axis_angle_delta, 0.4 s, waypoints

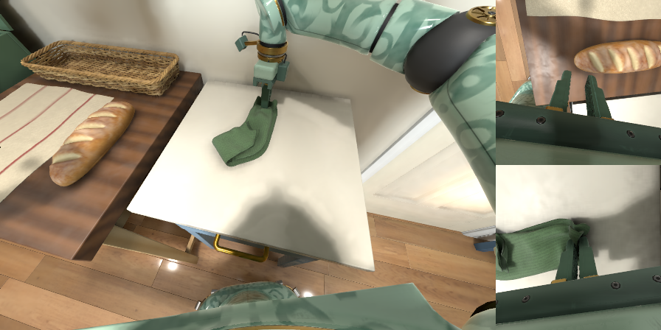R 648 -105 841, -6 3 -100, 89 -46 -7, 5. L 408 348 979, 22 13 -97, 82 -56 11, 22. Base. Head -6 57. Camera 230 -7 1163, 54 -6 -84, -11 -99 0

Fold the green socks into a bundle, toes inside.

right position: -3.4 2.8 4.8; rotation: -0.40 -0.72 -0.57 7.4; gripper: 0.0
left position: 0.0 0.0 0.0; rotation: -0.10 -0.99 -0.12 0.1
